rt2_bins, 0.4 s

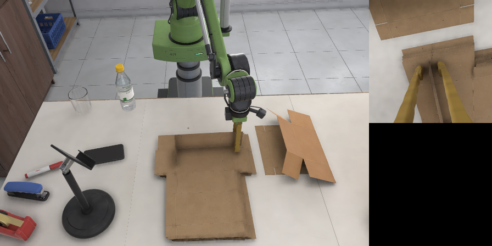R 846 186 33, 1 0 -100, 100 4 1, 36. Camera 1589 49 917, -69 -4 -72, -1 100 -5

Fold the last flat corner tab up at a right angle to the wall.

0 129 128 133 127 128 128 255
